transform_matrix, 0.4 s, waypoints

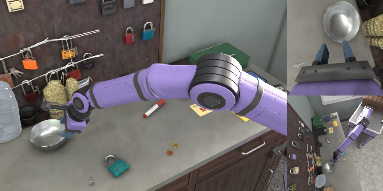R 1121 -124 111, 53 -5 -85, 41 -86 30, 42. Camera 683 551 876, 18 -75 -63, -97 -24 1
matrix: 0.742 0.415 0.526 1.121 0.512 -0.858 -0.046 -0.124 0.432 0.303 -0.849 0.111; gripper: 0.042

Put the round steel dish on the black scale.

matrix: 0.697 0.482 0.531 1.165 0.570 -0.822 -0.002 -0.087 0.436 0.304 -0.847 0.081
